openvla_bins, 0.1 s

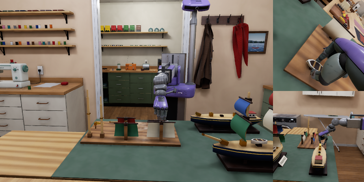R 148 161 1029, 0 98 20, -6 20 -98, 3, tips 15 30 122, 16 63 122, 7 32 75, -8 28 68, -17 30 58. Base. Camera 406, 0 -98 -20

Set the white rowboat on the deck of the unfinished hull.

129 121 127 128 128 128 0 128 128 128 128 128 128 128 128 127 128 128 127 128 128 128 128 128 128
